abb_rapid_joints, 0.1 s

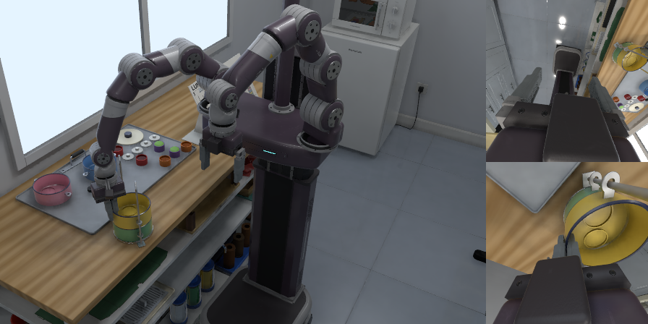R joints 21 49 33 75 16 24 84, 465 -317 94, 4 11 -99, -87 50 2, 7. L joints -21 12 13 100 0 55 21, 410 58 387, 0 0 -100, 0 -100 0, 94. Torso joints 881. Base. Camera 1352 652 1174, -72 -41 -56, -51 86 4
T_ROB_R: MoveAbsJ [21.1,48.5,32.5,75.3,16.3,24.5,84.0], vmax, fine, tool0;
T_ROB_R: g_MoveTo 6.9;
T_ROB_L: MoveAbsJ [-20.6,11.7,13.3,100.3,0.0,54.7,20.6], vmax, fine, tool0;
T_ROB_L: g_MoveTo 94.0;
Set_torso [881.5];
Set_base [0.0,0.0,0.0];

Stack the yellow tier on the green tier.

T_ROB_R: MoveAbsJ [21.2,48.7,32.4,75.1,16.2,24.7,84.0], vmax, fine, tool0;
T_ROB_R: g_MoveTo 47.0;
